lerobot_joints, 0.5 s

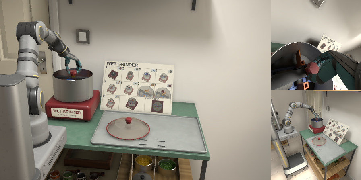R joints -15 29 -10 82 -32 53 74, 587 -6 1045, -1 2 -100, 63 -77 -2, 31, tips 12 17 104, 20 61 105, 3 60 105. Torso joints 578. Base. Camera -795 -447 1506, 93 6 -37, 8 -100 4
{"j1.pos": -15.2, "j2.pos": 28.7, "j3.pos": -9.6, "j4.pos": 82.4, "j5.pos": -32.2, "j6.pos": 53.3, "j7.pos": 74.4, "grip.pos": 39, "thumb_x.pos": 11.6, "thumb_y.pos": 16.9, "thumb_z.pos": 104.2, "index_x.pos": 19.8, "index_y.pos": 61.4, "index_z.pos": 105.0, "middle_x.pos": 3.5, "middle_y.pos": 60.1, "middle_z.pos": 104.7, "t1.pos": 577.8, "forward.pos": 0.0, "left.pos": 0.0, "turn_left.pos": 0.0}

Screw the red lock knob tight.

{"j1.pos": -17.9, "j2.pos": 49.2, "j3.pos": -15.0, "j4.pos": 50.1, "j5.pos": -24.8, "j6.pos": 88.7, "j7.pos": 100.8, "grip.pos": 20, "thumb_x.pos": 17.8, "thumb_y.pos": 52.4, "thumb_z.pos": 90.2, "index_x.pos": 18.3, "index_y.pos": 44.1, "index_z.pos": 100.7, "middle_x.pos": 4.2, "middle_y.pos": 43.7, "middle_z.pos": 98.4, "t1.pos": 577.8, "forward.pos": 0.1, "left.pos": 0.0, "turn_left.pos": 0.0}
